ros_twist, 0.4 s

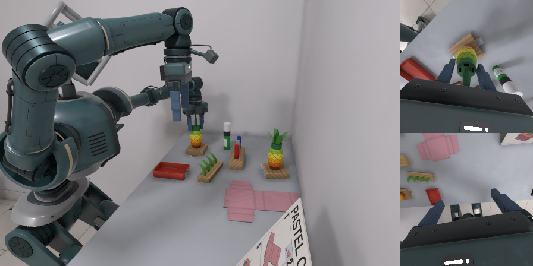R 403 -107 358, 0 0 -100, 0 -100 0, 110. L 368 404 127, 0 0 -100, 84 54 0, 51. Base. Camera 527 -745 535, -11 93 -35, 99 11 -3

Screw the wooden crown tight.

right_twist: {linear: {x: 0.000, y: 0.000, z: 0.000}, angular: {x: 0.00, y: 0.00, z: 0.00}}
right_gripper: {position: 0.110}
left_twist: {linear: {x: 0.000, y: 0.000, z: 0.000}, angular: {x: 0.01, y: -0.01, z: 0.33}}
left_gripper: {position: 0.051}
cmd_vel: {linear: {x: 0.000, y: 0.000}, angular: {z: 0.000}}
